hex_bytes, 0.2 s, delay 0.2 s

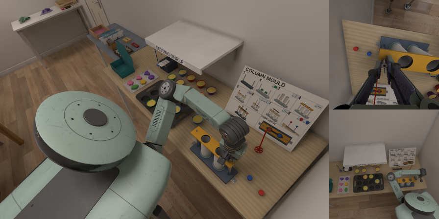R 156 750 363, 10 99 11, -71 -1 70, 12. Base. Camera 1764, -13 73 67, 98 18 0

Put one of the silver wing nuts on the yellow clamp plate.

80C800850800800800FEE800800800
